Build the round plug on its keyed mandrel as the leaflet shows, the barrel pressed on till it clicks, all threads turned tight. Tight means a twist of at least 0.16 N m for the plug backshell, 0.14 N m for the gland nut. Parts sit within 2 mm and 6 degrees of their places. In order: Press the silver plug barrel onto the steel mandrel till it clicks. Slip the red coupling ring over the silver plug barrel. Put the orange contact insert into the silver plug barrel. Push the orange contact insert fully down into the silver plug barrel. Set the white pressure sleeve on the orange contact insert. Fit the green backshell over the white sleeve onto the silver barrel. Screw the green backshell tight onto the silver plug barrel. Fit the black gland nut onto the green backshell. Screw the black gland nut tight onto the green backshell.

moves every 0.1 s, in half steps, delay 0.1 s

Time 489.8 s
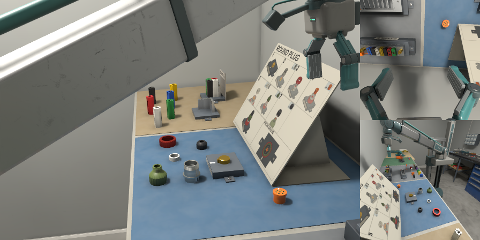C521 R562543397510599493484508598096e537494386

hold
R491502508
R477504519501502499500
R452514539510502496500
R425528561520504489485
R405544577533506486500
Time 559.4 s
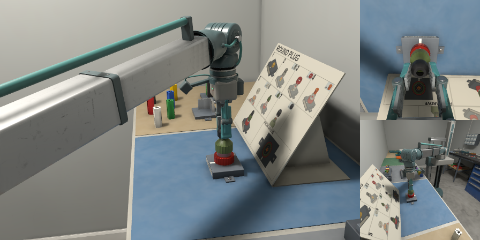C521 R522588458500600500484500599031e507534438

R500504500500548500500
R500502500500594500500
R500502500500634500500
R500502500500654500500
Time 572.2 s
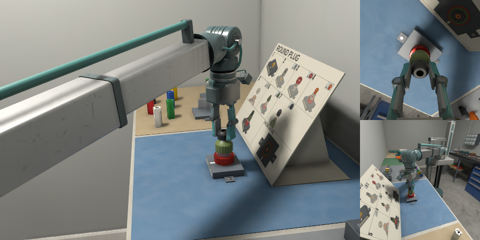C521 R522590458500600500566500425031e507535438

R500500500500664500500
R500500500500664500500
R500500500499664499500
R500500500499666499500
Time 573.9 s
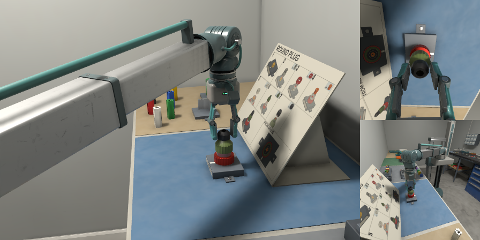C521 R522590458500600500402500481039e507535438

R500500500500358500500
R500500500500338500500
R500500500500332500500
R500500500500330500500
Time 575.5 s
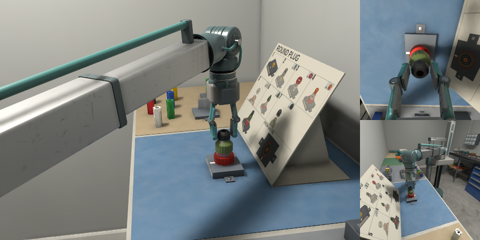C521 R522590458500600500596500529039e507535438

R500500500500330500500
R500500500500334500500
R500500500500352500500
R500500500500380500486
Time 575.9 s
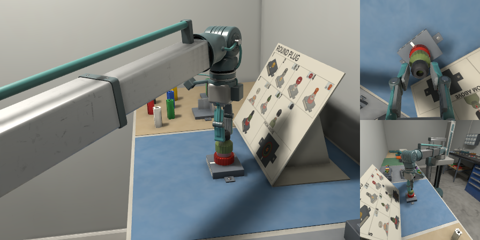C521 R522590458500600500538500592039e507535438

R500500500500422500500
hold
R500500500500482500500
hold
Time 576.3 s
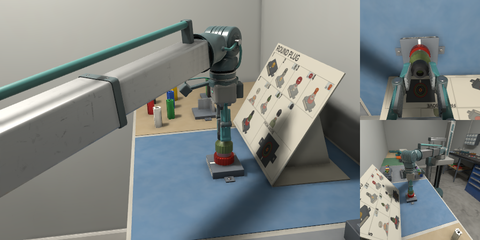C521 R522590458500600500487500599031e507535438

R500500500500498500493
R500500500500508500504
R500500500500548500500
R500502500500596500500
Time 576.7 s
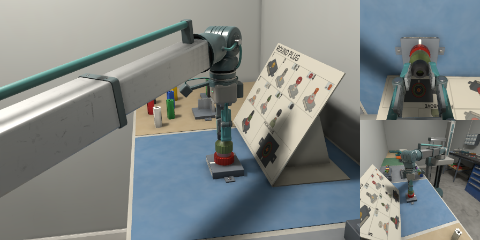C521 R522590458500600500485500599031e507535438

R500502500500636500500
R500502500500658500500
R500502500500666500500
R500502500500668500500
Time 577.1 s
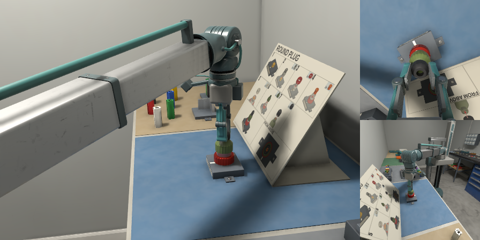C521 R522590458500600500540500592031e507535438

R500502500500670500500
R500502500500670500500
R500502500500670500500
R500502500500670500500
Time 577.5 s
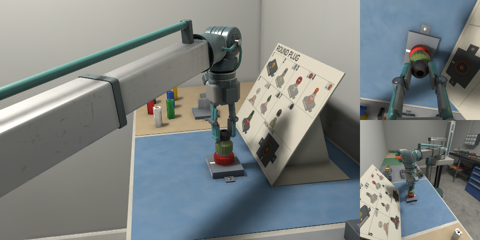C521 R522590458500600500596500528031e507535438

R500502500500670500500
R500502500500670500500
R500502500500670500500
R500502500500670500500
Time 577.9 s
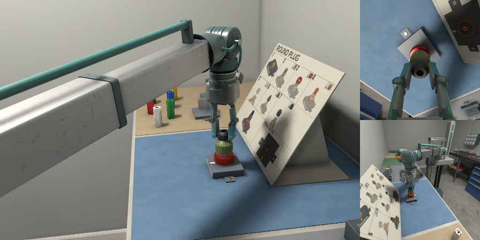C521 R522590458500600500582500443031e507535438

R500502500500670500500
R500502500500670500500
R500502500500670500500
R500502500500670500500
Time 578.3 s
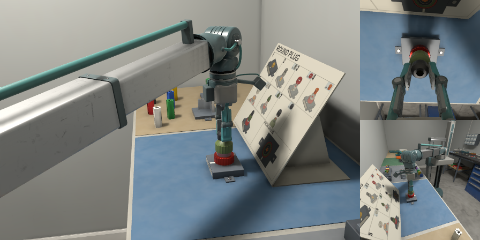C521 R522590458500600500509500400031e507535438

R500502500500670500500
R500502500500668500500
R500502500500658500500
R500502500500642500500
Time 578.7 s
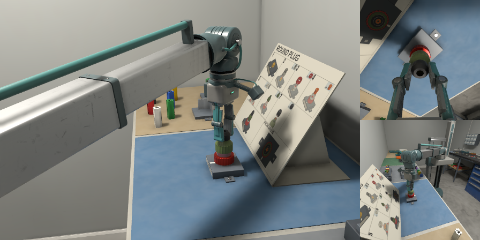C521 R522590458500600500429500430031e507535438

R500502500500616500500
R500502500500588500500
R500502500500556500500
hold
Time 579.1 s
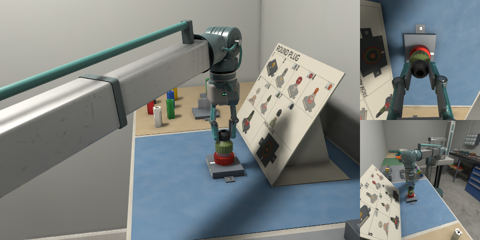C521 R522590458500600500401500489031e507535438

hold
hold
hold
hold
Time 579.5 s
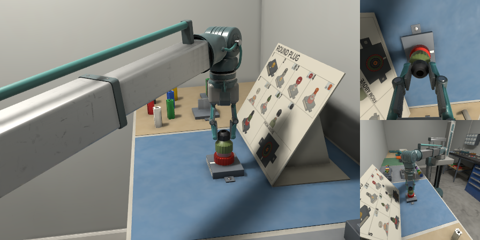C521 R522590458500600500400500501031e507535438

R500500500500520500500
R500500500500536500500
R500500500500538500500
hold
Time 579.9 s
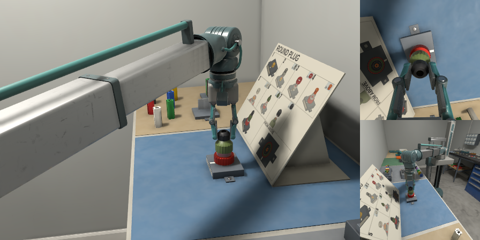C521 R522590458500600500401500511031e507535438

hold
hold
hold
hold
R500500500500502500512
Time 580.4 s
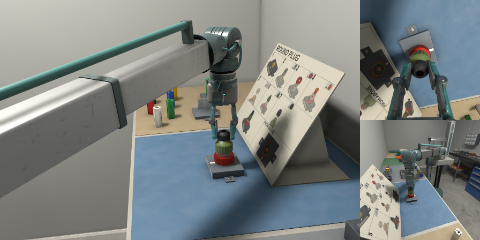C521 R522590458500600500402500518031e507535438

hold
hold
hold
R500498500
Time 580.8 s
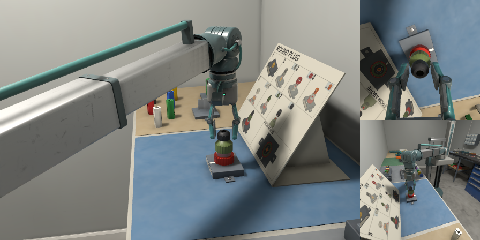C521 R522590458500600500402500519043e507535438

R500484500500498500500
R500466500501494499511
R496436501512476489500
R487414501525454477511
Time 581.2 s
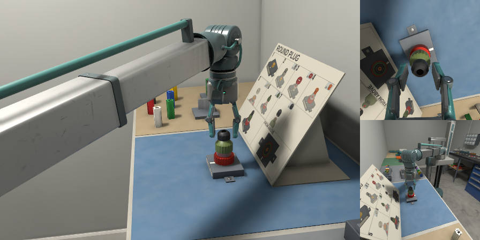C521 R522588458500600500402500518048e507534438

R470410500535434465500
R452420498540424458500
R443450498533432459500
R445476496525448466500
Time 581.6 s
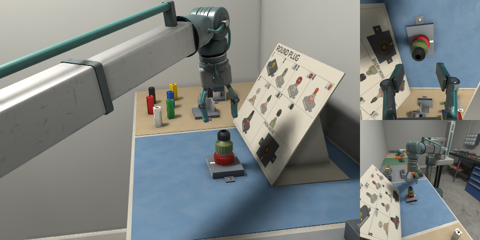C521 R519576458512598516401513492059e498524428

R459492497515468478500
hold
R492500500
hold
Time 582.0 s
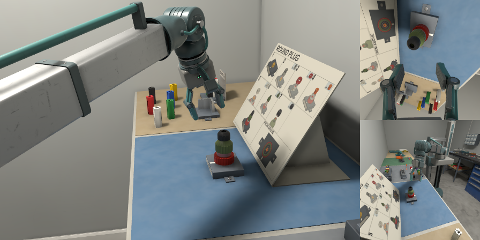C521 R512573457521593530409529472059e486524420

hold
hold
hold
hold
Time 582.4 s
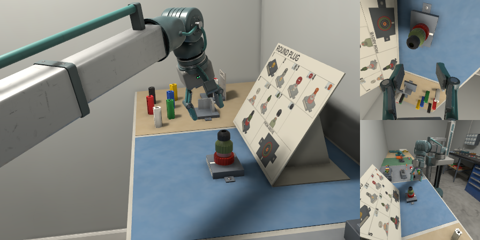C521 R511573457521593531409530472059e486524419

hold
hold
hold
hold
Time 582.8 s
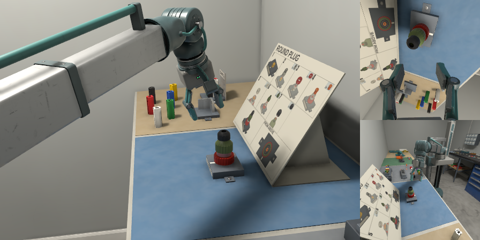C521 R511573457521593531409530472059e486524419

done
